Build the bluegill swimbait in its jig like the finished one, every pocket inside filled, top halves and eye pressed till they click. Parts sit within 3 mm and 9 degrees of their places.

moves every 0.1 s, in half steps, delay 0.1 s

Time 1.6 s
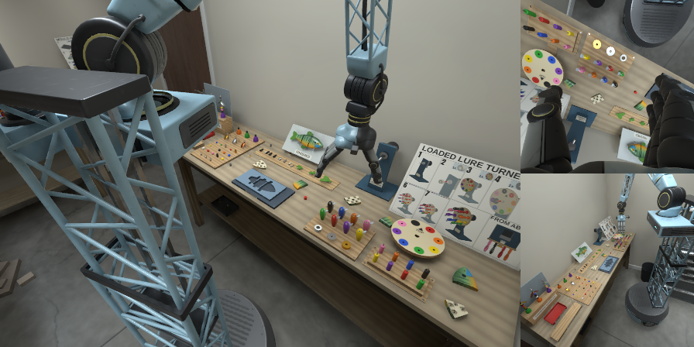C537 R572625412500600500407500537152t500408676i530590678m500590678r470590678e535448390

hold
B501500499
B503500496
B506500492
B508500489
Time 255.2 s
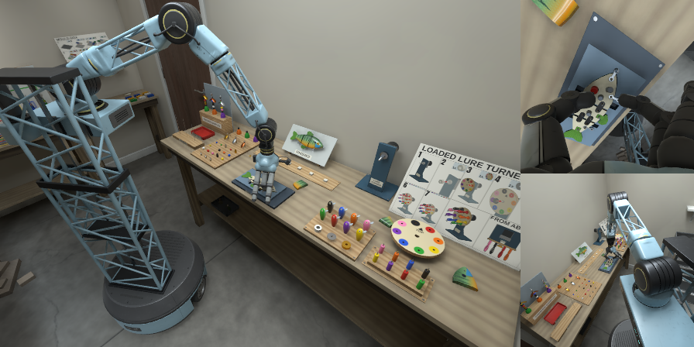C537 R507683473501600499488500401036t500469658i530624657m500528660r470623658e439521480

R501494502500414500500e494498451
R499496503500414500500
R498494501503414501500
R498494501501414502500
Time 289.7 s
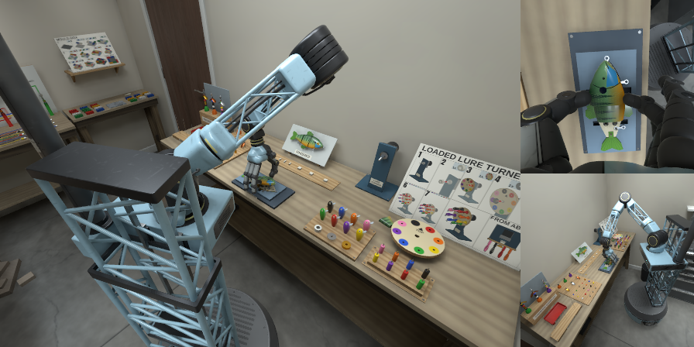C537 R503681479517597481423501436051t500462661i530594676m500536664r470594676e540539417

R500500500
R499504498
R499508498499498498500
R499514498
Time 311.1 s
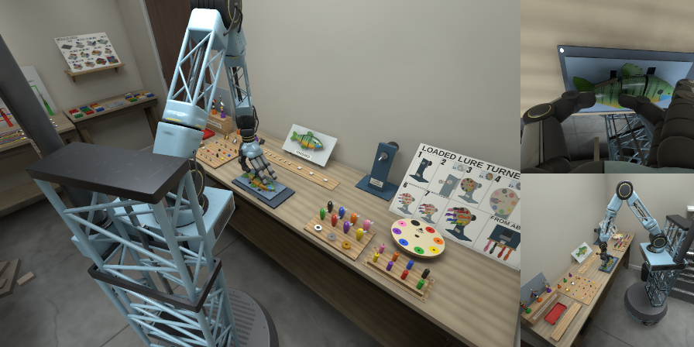C537 R488683494506599489572488432035t500470658i530617664m500528660r470611667e474509455

R498512501502502495500t500501500m500499500r500503498
R498514501i500502498r500504497
Ri500504497r500504497
Ri500505496r500504497
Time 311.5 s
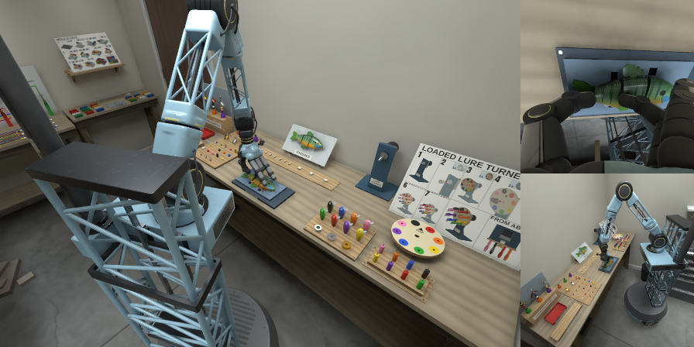C537 R488685494508599490571487430035t500470658i530615665m500528660r470614665e471510458

R500500500r500503498
Ri500504497r500503498
hold
Ri500501500m500499500r500501500
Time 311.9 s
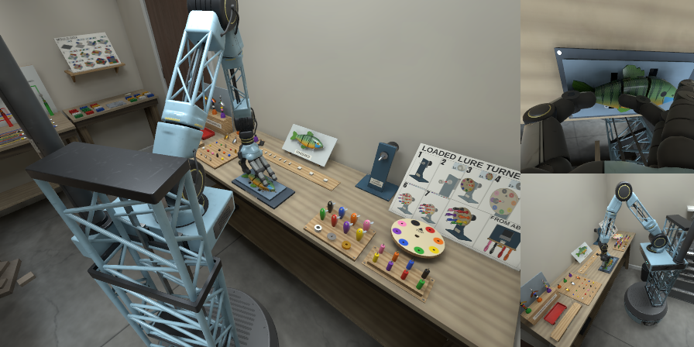C537 R488685494508599490571487430035t500470658i530620661m500528660r470618662e471510458

Rt500500501i500499501m500499500r500498501
Rt500499500m500501500
hold
Rt500498500m500502500
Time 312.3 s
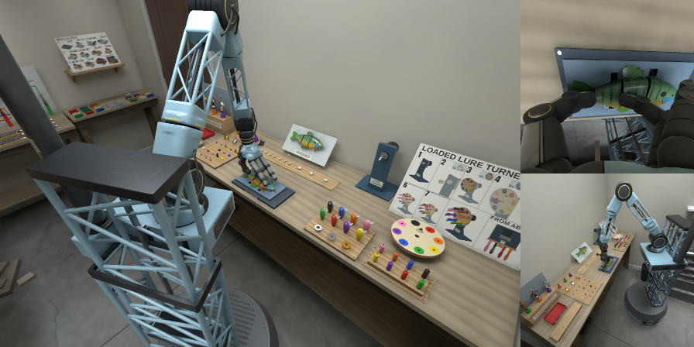C537 R488685494508599490571487431035t500470658i530620661m500529661r470616663e471510458

Rt500497500m500503500r500501499
Rt500496500i500502499m500504500r500503498
Rr500504498
hold
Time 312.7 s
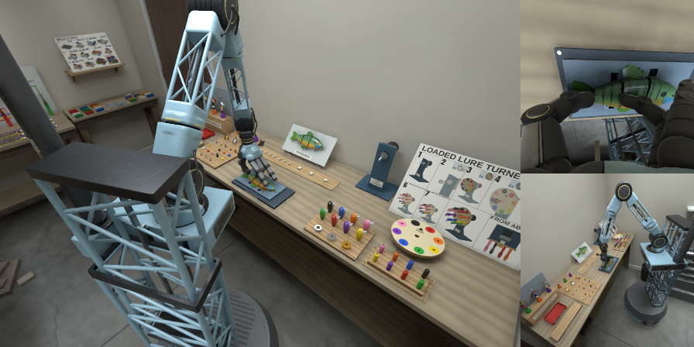C537 R488685494508599490571487431042t500467658i530620661m500532660r470619662e471510458

hold
hold
Rm500501500
R500490500500490500500
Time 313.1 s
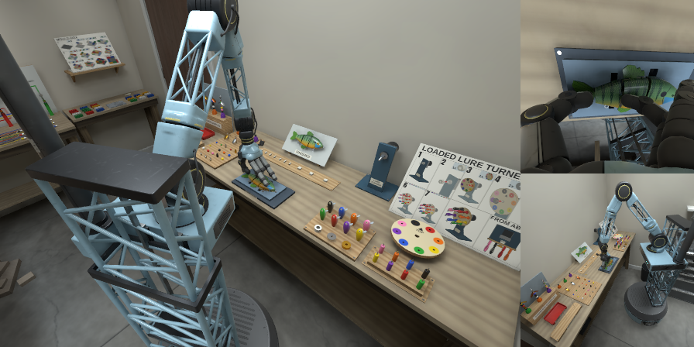C537 R488685494508599490571487431044t500465658i530620661m500533660r470621661e471510458

R500474500501472502500
R499464498504450503500i500502498r500501499e517472456
R502464495505430504500i500503497r500503497
R503474496503436505500i500504496r500504496
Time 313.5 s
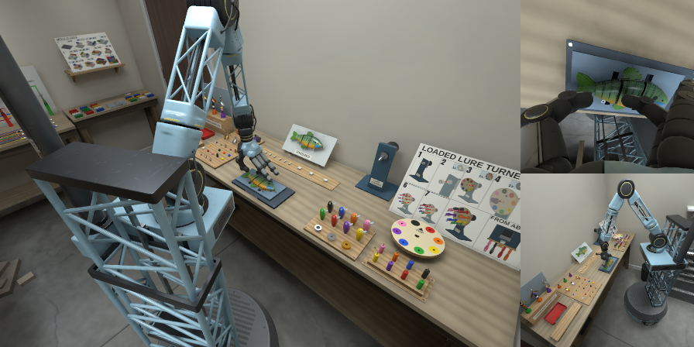C537 R488679494509599494589489456045t500465658i530620662m500533660r470620661e474505450

R502486499502466504500
Rr500503497
R498502501500500500500
hold
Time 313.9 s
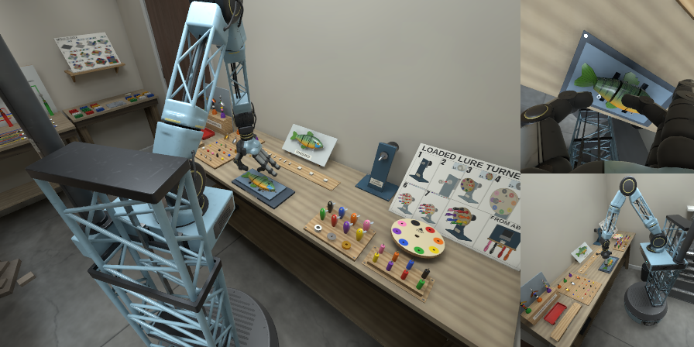C537 R488678494509600496595490470045t500465658i530620662m500533660r470619662e476504447

R500500500r500503497
R500500500500498500500t500503500i500505495m500498500r500506495
R499502498501482502500t500507500m500495500
R501506497500466504500m500495500
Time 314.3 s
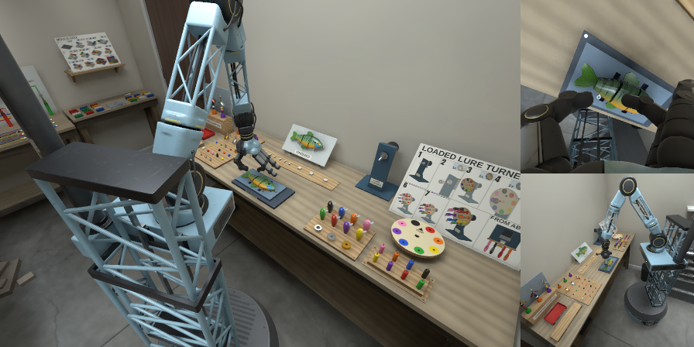C537 R488678494509600497596491474041t500468658i530619662m500532660r470622660e476504447

R504506498500458504500m500495500
R504506498500456504500t500503500m500495500
R500506500502456504500t500502500m500495500
R499506498502454504500t500502500m500495500
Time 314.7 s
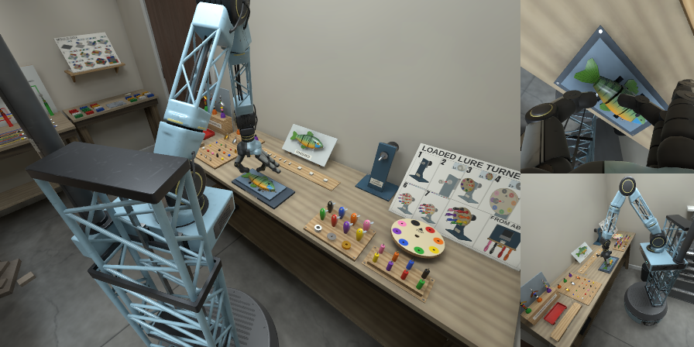C537 R488679494507600499600493504030t500472658i530619662m500525660r470624658e482505445

R502506499500456504500t500503500m500495500e540510485
R502506499500456504500t500503500m500495500
R502508499500456504500t500504500m500495500
R502508499500456504500t500504500m500495500
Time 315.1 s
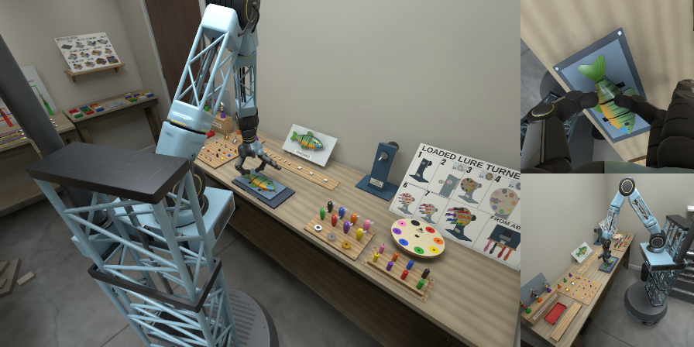C537 R488681494504600501593496536021t500475658i530619662m500519660r470624658e489507443

R500508500498456505500t500504500m500495500
R502508499497456504500t500504500m500495500
R502508499497456504500t500504500m500495500e544518489
R500508500499458503500t500505500m500495500e543518490
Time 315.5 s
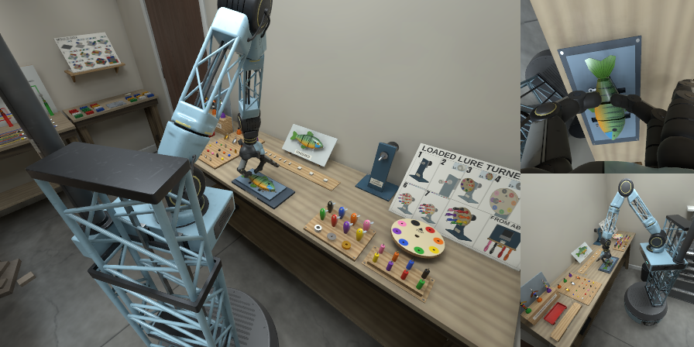C537 R488682493501600500578499563011t500480659i530619662m500513660r470624658e497510441

R502512499499474503500t500505499m500495500e529516498
R499518498t500505499m500495500
R498522501t500505499
R500520500500500500500t500505500
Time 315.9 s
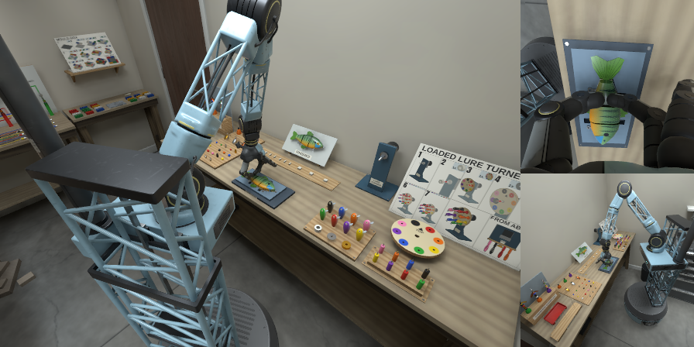C537 R488685494500600500570500572000t500485657i530619662m500507659r470624658e500513442

R502524499
R502528499
R502534499t500502502
R502536499
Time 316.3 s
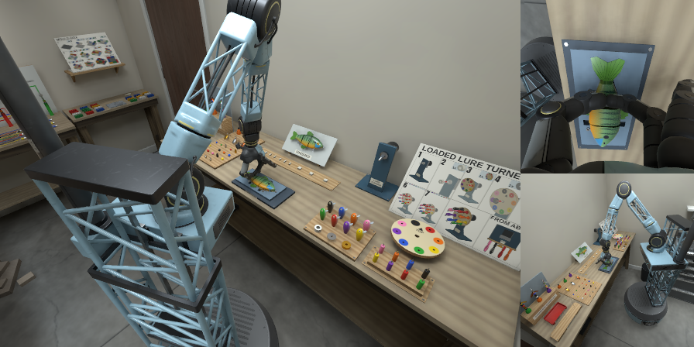C537 R488686493500600500569500572000t500488655i530619662m500508657r470624658e500513443

R502536499
R504536500t500501503
hold
Rm500504504
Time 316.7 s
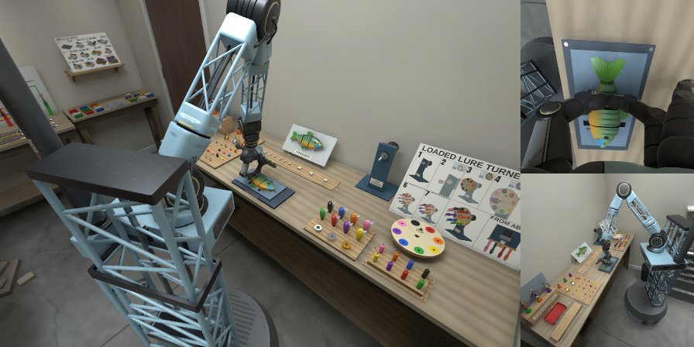C537 R488686493500600500569500572000t500488654i530619662m500508656r470624658e500514443

Rt500501504
R504524500
R504504500t500500505m500505505
R504486500t500498503i500505496m500500502
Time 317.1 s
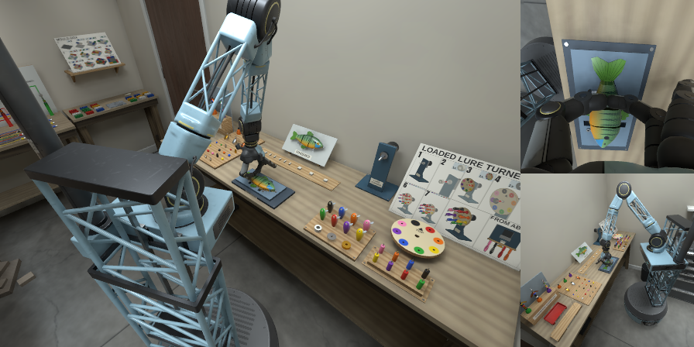C537 R488686493500600500570500572000t500489655i530619662m500509657r470624658e500513442

R503468501t500507497i500502498m500487493r500497503e501482472
R510464490t500515490i500498502m500474482r500493506
R525478475t500517489i500493505m500474481r500490508
R537500464i500493505m500475483r500492507
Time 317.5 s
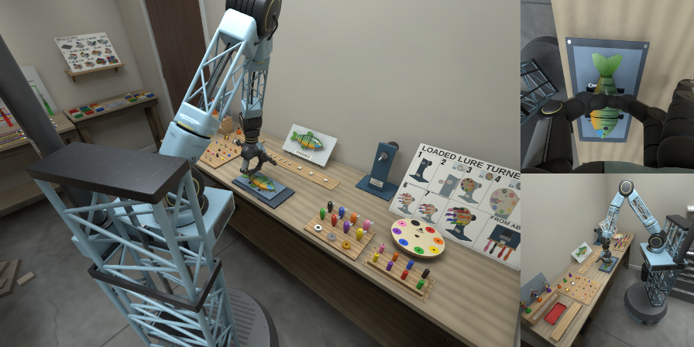C537 R491680491500600500570500572000t500490655i530616664m500507656r470618663e501510436

R538514465t500516490i500493505r500492506
R527520474i500492505r500493505
R511524487t500516490i500492505m500474482
R503524496t500513492i500492505m500478486r500495503
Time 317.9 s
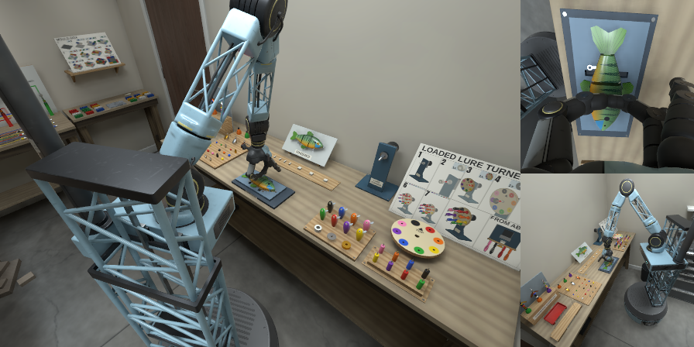C537 R496684486500600500570500572000t500490655i530607671m500507657r470607671e504511435

R498522501t500510494i500492505m500483490r500494503
R500518500t500506496i500491504m500489493r500495503
R500522500t500507496i500492504m500487492r500501499
R500528500t500514492i500497501m500477485r500508495e505518522
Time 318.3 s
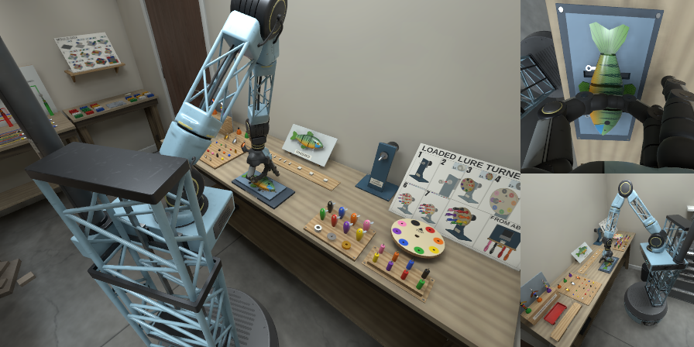C537 R496686486500600500570500572000t500490653i530596676m500507655r470597677e504512437

R502530499t500516492i500498501m500475484r500509494
R503532501
Rr500508495
Ri500500499m500475486r500508495
